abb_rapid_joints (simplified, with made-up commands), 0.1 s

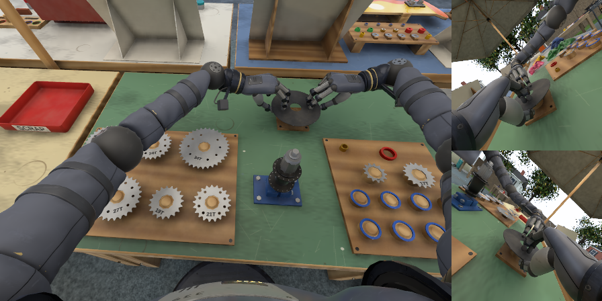R joints 61 48 -57 45 140 -94 -99, 575 -320 49, 3 57 -82, -1 82 57, 19, tips 15 30 124, 24 63 125, 6 65 124, -10 42 57, -22 42 51. L joints 65 -3 -63 46 120 -55 -78, 581 -203 49, -3 -57 -82, 10 81 -57, 18, tips 15 -30 124, 24 -63 125, 6 -65 124, -10 -42 57, -22 -41 51. Torso joints 618. Base. Head -5 55. Camera 122 -6 489, 57 -5 -82, -8 -100 0
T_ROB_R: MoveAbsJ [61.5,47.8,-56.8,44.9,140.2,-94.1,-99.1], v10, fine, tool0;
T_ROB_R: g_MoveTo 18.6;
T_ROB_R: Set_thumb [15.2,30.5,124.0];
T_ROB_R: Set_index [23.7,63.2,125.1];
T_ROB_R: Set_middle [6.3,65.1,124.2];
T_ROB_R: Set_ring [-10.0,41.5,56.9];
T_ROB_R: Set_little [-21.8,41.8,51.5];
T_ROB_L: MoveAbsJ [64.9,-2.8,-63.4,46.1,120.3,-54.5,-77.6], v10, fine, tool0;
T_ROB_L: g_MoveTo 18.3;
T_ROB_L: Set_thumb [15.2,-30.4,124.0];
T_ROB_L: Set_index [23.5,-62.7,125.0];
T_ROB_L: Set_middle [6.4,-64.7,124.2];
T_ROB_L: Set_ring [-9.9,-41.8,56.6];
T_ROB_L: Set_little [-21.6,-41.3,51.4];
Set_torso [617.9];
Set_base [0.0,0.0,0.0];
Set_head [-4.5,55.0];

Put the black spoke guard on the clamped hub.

T_ROB_R: MoveAbsJ [61.7,47.8,-56.9,45.2,139.8,-93.9,-98.9], v200, fine, tool0;
T_ROB_R: g_MoveTo 3.6;
T_ROB_R: Set_thumb [16.3,40.9,121.4];
T_ROB_R: Set_index [23.0,59.9,124.1];
T_ROB_R: Set_middle [6.1,60.7,123.1];
T_ROB_R: Set_ring [-10.5,41.9,56.6];
T_ROB_R: Set_little [-21.4,41.7,51.4];
T_ROB_L: MoveAbsJ [65.2,-3.0,-63.4,45.9,119.7,-54.7,-77.1], v200, fine, tool0;
T_ROB_L: g_MoveTo 3.2;
T_ROB_L: Set_thumb [16.1,-41.2,121.2];
T_ROB_L: Set_index [23.0,-58.5,123.5];
T_ROB_L: Set_middle [6.2,-61.9,123.5];
T_ROB_L: Set_ring [-10.5,-41.8,56.4];
T_ROB_L: Set_little [-21.2,-41.2,51.5];
Set_torso [639.2];
Set_base [0.1,0.0,0.0];
